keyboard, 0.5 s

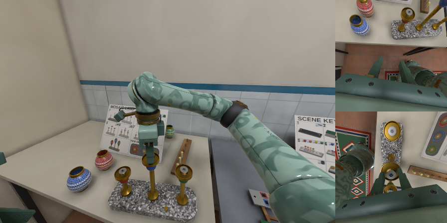R -55 257 294, 0 100 0, -12 0 99, 35. L -289 301 139, 23 86 45, 89 0 -45, 45. Base. Head -36 20. Camera 481, 0 34 94, 100 0 0

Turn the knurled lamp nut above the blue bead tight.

R> q12 x35
